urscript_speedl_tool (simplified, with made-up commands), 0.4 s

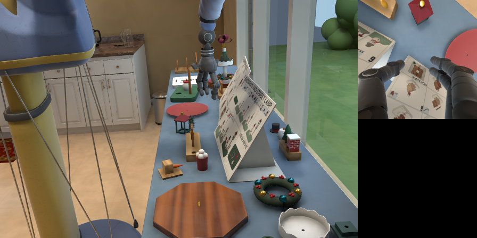R 112 406 1421, 0 100 2, -44 -2 90, 62, tips 0 -43 176, 15 41 178, -15 42 178. Base. Camera 570, -3 35 94, 100 8 0

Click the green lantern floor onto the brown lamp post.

speedl(in_tool([0.000, 0.000, 0.000, 0.00, 0.00, 0.00]), a=5)
rq_move(151)
set_thumb([0.000, 0.000, 0.000])
set_index([0.000, 0.000, 0.000])
set_middle([0.000, 0.000, 0.000])
set_base([-0.010, -0.201, -0.361])
